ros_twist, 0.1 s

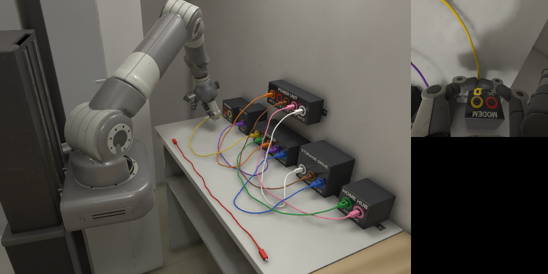R 488 574 42, 26 5 -97, -19 98 0, 0, tips 0 -14 158, 30 126 156, 0 8 160, -30 126 156. Camera 123 -699 648, 22 85 -47, 97 -25 0

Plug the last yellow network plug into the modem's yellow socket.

twist: {linear: {x: 0.085, y: 0.012, z: -0.001}, angular: {x: 0.13, y: 0.02, z: 0.13}}
gripper: {position: 0.000}
thumb: {thumb_x: 0.000, thumb_y: 0.000, thumb_z: 0.000}
index: {index_x: 0.000, index_y: 0.000, index_z: 0.000}
middle: {middle_x: 0.000, middle_y: 0.000, middle_z: 0.000}
ring: {ring_x: 0.000, ring_y: 0.000, ring_z: 0.000}
